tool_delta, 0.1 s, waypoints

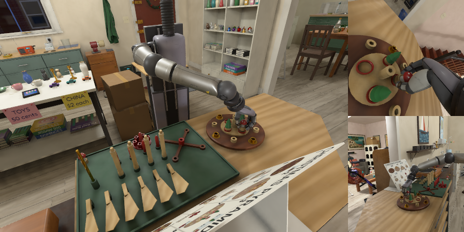R 259 426 555, 0 100 0, 99 0 12, 18, tips 13 22 104, 18 53 105, 4 52 106, -11 46 102. Base. Camera 485, -4 54 84, 100 7 0

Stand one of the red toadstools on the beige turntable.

R499500499500500500485t501507498i500497499m500497499r500500500 B500500500
